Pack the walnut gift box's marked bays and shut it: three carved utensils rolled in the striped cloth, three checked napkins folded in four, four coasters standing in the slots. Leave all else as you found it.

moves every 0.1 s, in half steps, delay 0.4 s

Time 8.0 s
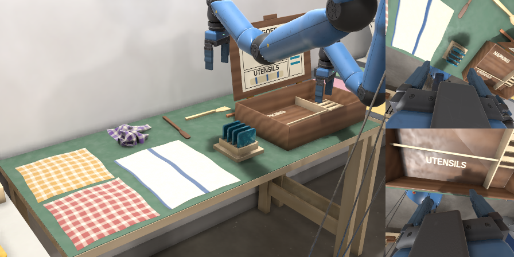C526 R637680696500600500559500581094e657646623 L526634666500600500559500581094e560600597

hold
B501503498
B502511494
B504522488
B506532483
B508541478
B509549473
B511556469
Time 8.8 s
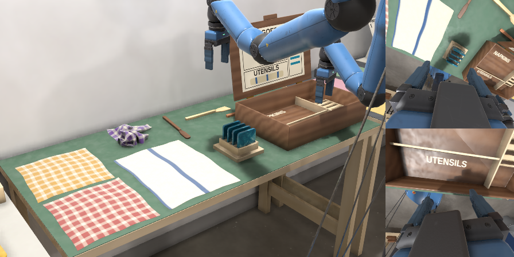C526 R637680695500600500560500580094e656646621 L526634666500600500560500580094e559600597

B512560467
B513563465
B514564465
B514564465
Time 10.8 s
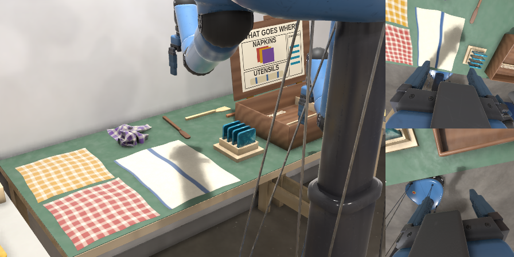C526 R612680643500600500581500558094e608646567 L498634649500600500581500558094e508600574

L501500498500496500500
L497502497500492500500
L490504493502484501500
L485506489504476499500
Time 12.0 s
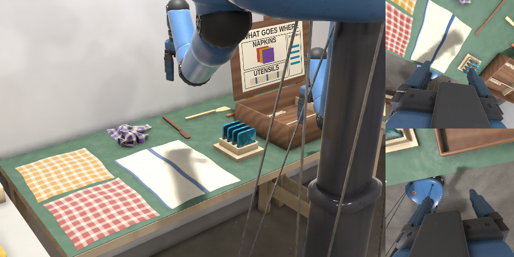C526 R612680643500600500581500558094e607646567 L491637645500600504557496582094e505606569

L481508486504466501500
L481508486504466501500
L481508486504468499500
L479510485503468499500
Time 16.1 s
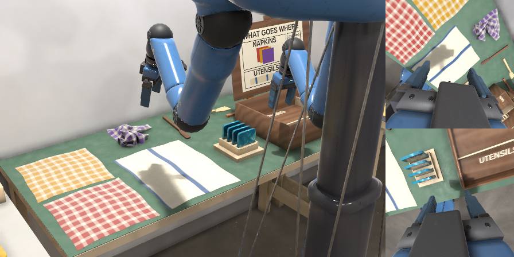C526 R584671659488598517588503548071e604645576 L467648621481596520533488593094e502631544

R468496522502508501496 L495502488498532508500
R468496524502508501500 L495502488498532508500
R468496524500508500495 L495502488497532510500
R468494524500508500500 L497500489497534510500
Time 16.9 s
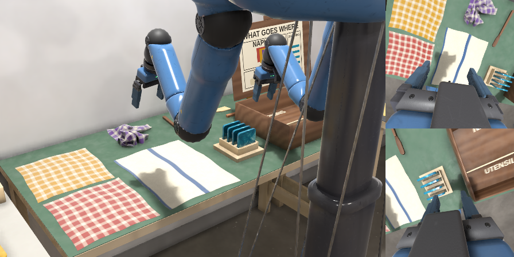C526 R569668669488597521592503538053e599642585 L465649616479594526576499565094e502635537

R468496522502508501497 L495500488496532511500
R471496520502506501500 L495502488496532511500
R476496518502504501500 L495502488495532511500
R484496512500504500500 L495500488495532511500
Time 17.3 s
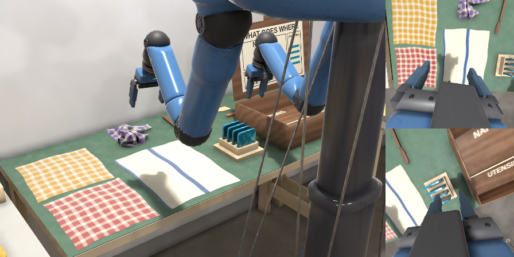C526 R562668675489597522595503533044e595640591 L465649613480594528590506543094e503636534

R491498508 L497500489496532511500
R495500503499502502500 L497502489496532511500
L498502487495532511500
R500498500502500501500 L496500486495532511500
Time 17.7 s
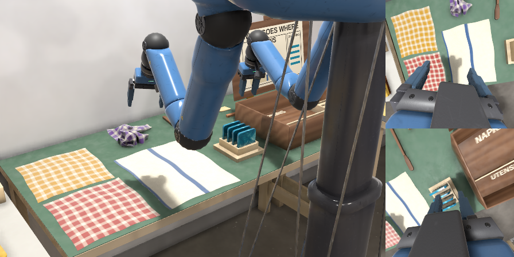C526 R556667679490597524596503528041e591637595 L464650611479593530597516519094e503638531

L495500488496532511500
L497502489496532511500
L497502489495532511500
L495500488495532511500
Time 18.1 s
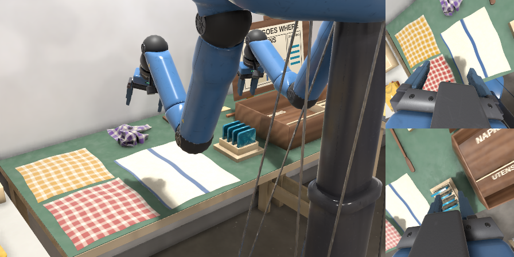C526 R555667680490597524596503527041e591637596 L463650608479592532597524494094e503639529

L495500488496534511500
L497502489496534511500
L497502489495532511500
L498500487495532511500
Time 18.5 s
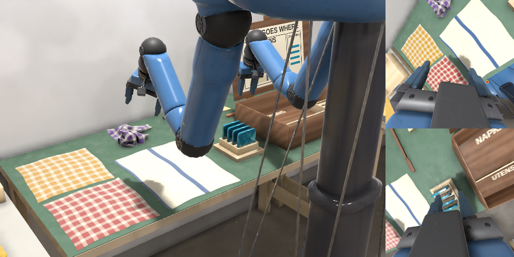C526 R555667680490597524596503527041e591637596 L462650606480592534590532469094e504640526

L498500487496532511500
L497502489496532511500
L497502489495532511500
L495502488495532511500
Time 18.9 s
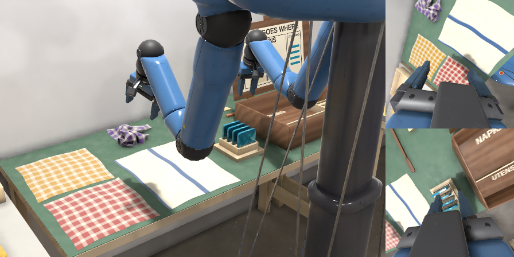C526 R556667680490597524596503527041e591637596 L461651603481591537576537446094e504641523

L495502488495530511500
L497500489497528510500
L499500489498524508500
L500500494498518506500
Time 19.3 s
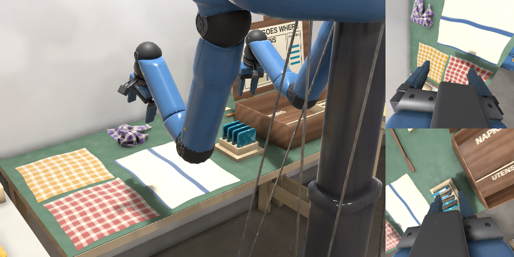C526 R556667680490597524596503527041e591637596 L461651600482591538556541428094e504642521

L499500496499510504500
L499500497499504502500
hold
hold
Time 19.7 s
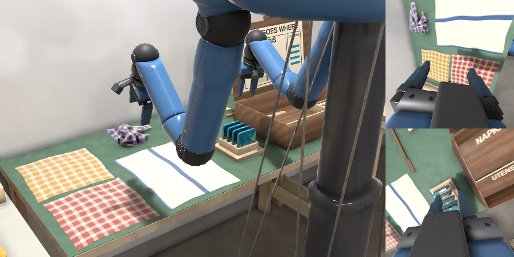C526 R555667680490597524596503527041e591637596 L460651598484591539538542418094e504642519

B501500501
B504500503
B509499505
B514498508
B519497512
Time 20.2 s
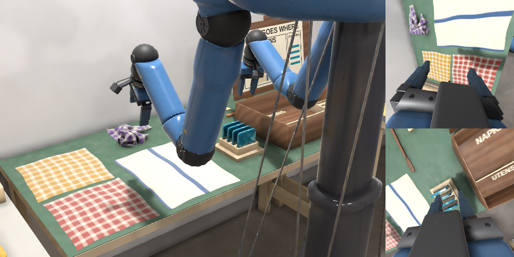C526 R555667680490597524596503527041e591637596 L460651598484590540535543416094e504643518

B523496514
B526496516
B529496517
B531496519
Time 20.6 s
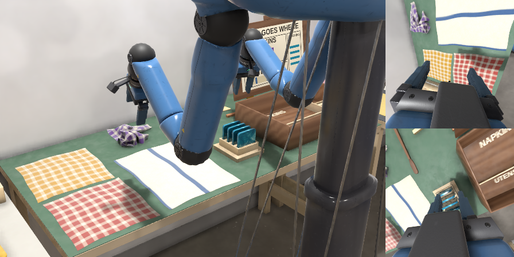C526 R550667683489596524596503529041e588637599 L456651599483590539536543417094e502643520

B533495520
B533495521
B534495521
B534495521
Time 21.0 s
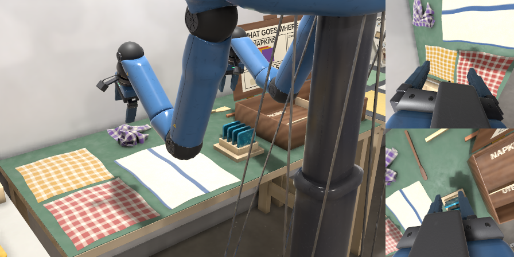C526 R536667693488597523594503534041e578637610 L446651604481590538540543419094e497643527

B533496520
B530496519
B528496517
B525496515
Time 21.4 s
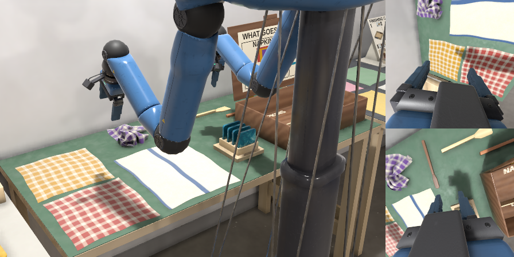C526 R517667703487597523592503540041e564637623 L433651609479590537546543422094e489643535

B521497513
B517497511
B513498508
B509499505
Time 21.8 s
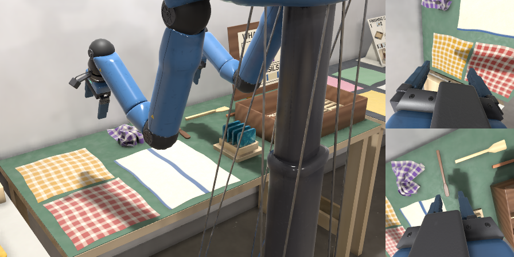C526 R499667712486597522589503545041e551637635 L421652613477590536550543425094e481643542

hold
hold
hold
hold
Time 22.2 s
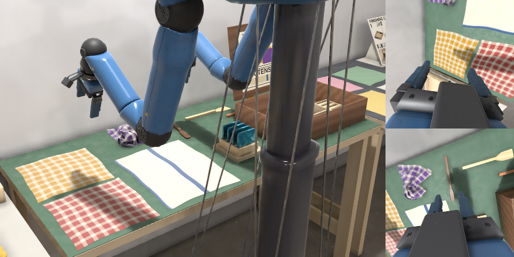C526 R490667716485597521588503548041e543637641 L415652615476591535552542426094e476643546

hold
hold
hold
hold
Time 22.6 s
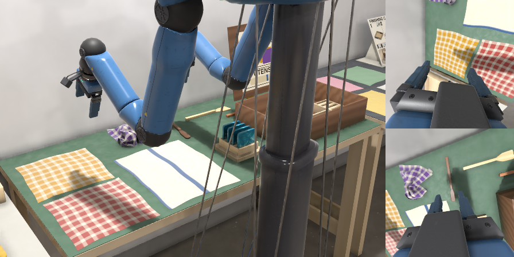C526 R490667715485597521588503548041e542637642 L414651614476590535552543426094e475643547

hold
hold
R500502500 L501502498
R500512500e500512500 L500512500e500512500
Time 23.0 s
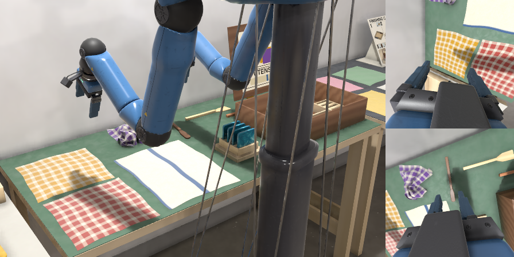C526 R490667716485597521588503548041e542637642 L414652615476590535552543426094e476643547

R500526500e500528500 L500526500e499526502
R500538500e500538500 L500538500e500538500
R500546500e501542498 L499546502e503542497
R500550500e503542497 L500550500e503542497
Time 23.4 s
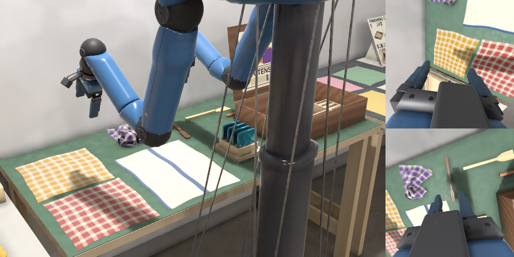C526 R490667716485596521588503548041e542637642 L414652614476590535552543426094e476643547

R501544498e501540498 L500544500e503540499
R501538498e500540500 L500538500e500540500
R500538500e500540500 L501538498e500540500
R500538500e500540500 L501538498e500540500
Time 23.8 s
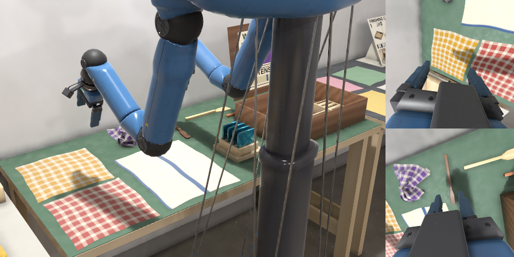C526 R490677716485597521588503548041e543644641 L414661615476591535552543426094e476650546

R500536500e500540500 L500536500e499540502
R500538500e500540500 L500538500e499540502
R500540500e500540500 L500540500e500540500
R500540500e500540500 L500540500e500540500
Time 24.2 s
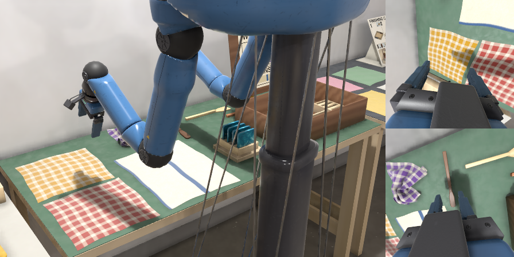C526 R490686716485597521588503548041e543653641 L414671614476590535552543426094e476659546

R500534500e499540502 L502534501e499540502
R500524500e497538503 L502524501e494538505
R502512501 L500512500
hold
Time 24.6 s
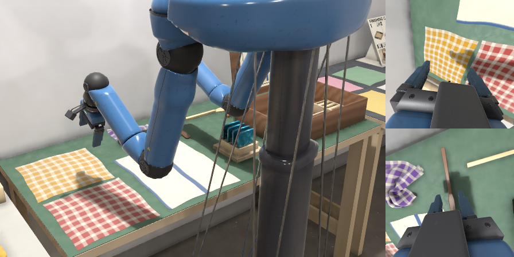C526 R490695716485597521588503548041e543662641 L414679614476590535552543426094e476668546

hold
hold
hold
R498506499
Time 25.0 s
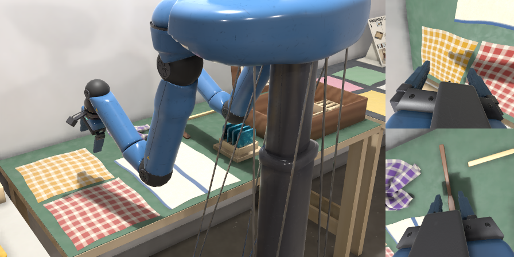C526 R490699716485597521588503548041e542669642 L414684615476590535552543426094e475675547

R495514503499500497500
R494524505495500494500
R491532508494500494497
R488542511492502493500
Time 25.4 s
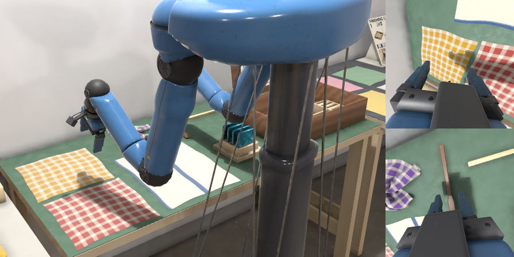C526 R490699716485597521588503548041e543669642 L414684614476590535552543426094e476675547

R488548511490502493500
R491548510492500493500
R493548508495500494500
R494546506
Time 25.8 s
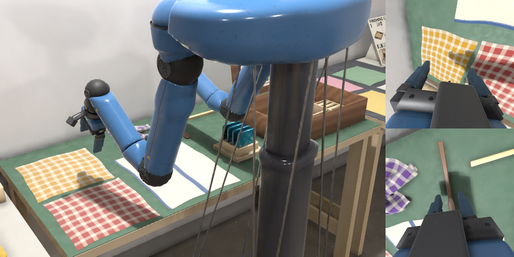C526 R488706717489598518588502547041e541668643 L414684614476590535552543426094e476675547

R497540503
R499526502
R499516502
hold
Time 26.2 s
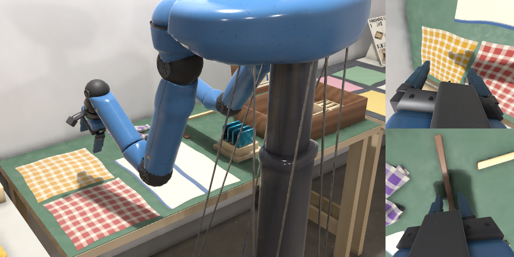C526 R486717719494599512588500547038e537664648 L414684615476590535552543426094e476675547

hold
hold
R500504500500500500496
hold
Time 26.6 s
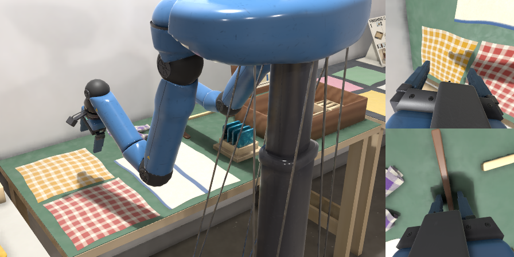C526 R486722720494599512588500547038e537664648 L414684614476590535552543426094e476675547

hold
hold
hold
R500504500500500500496
hold
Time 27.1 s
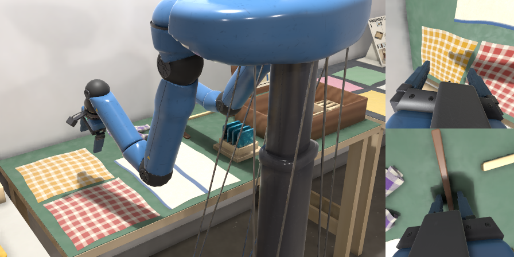C526 R486722720494599512588500547038e537664648 L414684614476590535552543426094e476675547

R500504500500500500496
hold
R500504500500500500496
hold
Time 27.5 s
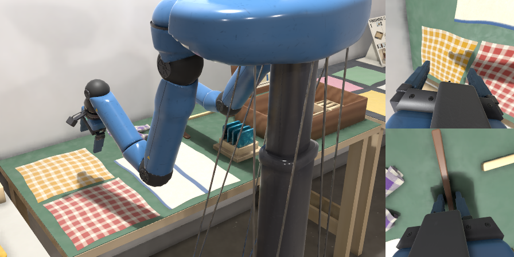C526 R485722720494599512588500547030e537664648 L414684614476590535552543426094e476675547

R500504500500500500496
hold
R500504500500500500496
hold
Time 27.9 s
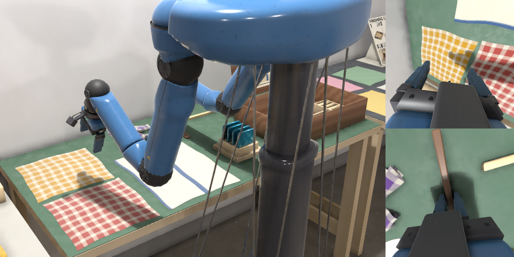C526 R485722720494599512588500547022e537664648 L414684614476590535552543426094e476675547

R500504500500500500496
hold
hold
R502504501500500500496
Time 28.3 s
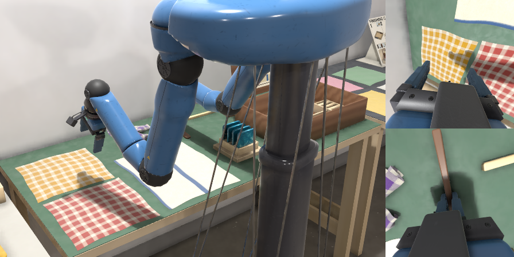C526 R485722720494599512588500547014e537664648 L414684614476590535552543426094e476675547

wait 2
R500496500500502500500
R501486498
R499466496500504500500
R499452489500508500500
R498452480502514501500
R494462471501520503500
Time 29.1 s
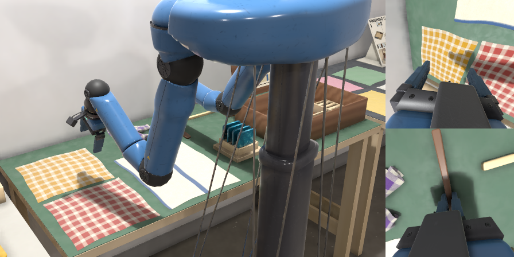C526 R485721719494599512589500546013e537664648 L414684614476590535552543426094e476675547

R493478462501524504500
R491490460503526505500
R495498475501518503500
R498498493
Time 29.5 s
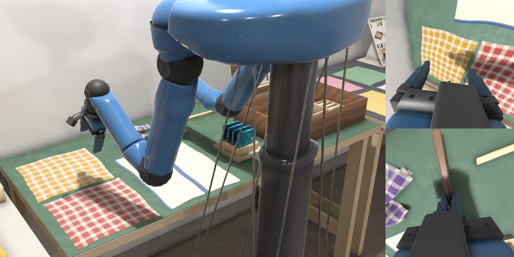C526 R485712716494599514592500539013e537665646 L414684615476590535552543426094e476675547

hold
R500500500
R499500496500502500500
R496498480501512503500
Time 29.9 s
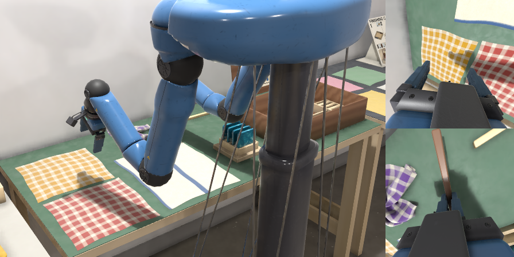C526 R484710710494599516597502524013e538668641 L414684614476590535552543426094e476675547

R493496462503524503500
R489494453505530506500
R489494453503530505500
R491496455503530505500
